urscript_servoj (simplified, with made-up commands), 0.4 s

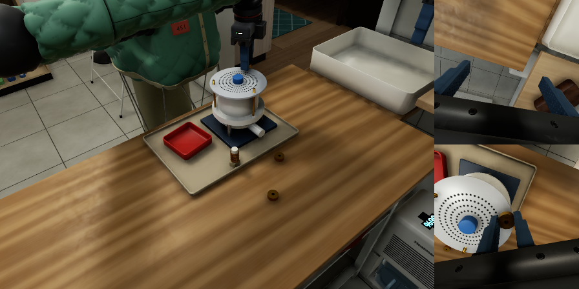R joints -63 136 85 130 -68 88 -121, 534 -100 172, 0 0 -100, -43 90 0, 23. L joints 119 21 -102 71 116 -98 49, 886 55 322, 0 0 -100, 0 100 0, 110. Torso joints 475. Camera 1071 -658 604, -56 46 -69, 67 75 -5
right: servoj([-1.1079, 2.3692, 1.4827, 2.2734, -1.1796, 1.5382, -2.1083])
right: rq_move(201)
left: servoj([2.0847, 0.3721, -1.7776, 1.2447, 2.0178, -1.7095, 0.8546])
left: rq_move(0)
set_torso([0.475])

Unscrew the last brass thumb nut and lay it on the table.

right: servoj([-1.1478, 2.3653, 1.5271, 2.2727, -1.1884, 1.5667, -2.4876])
right: rq_move(225)
left: servoj([2.0835, 0.3720, -1.7780, 1.2444, 2.0173, -1.7086, 0.8542])
